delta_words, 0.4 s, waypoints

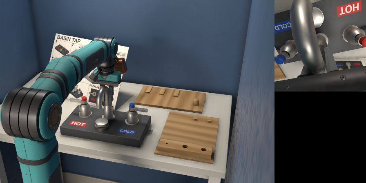R -126 703 1244, 0 100 0, -96 0 28, 21. Camera 837, 0 47 88, 100 0 0

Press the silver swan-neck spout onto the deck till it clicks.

R up 3 tipaway 0 open 15
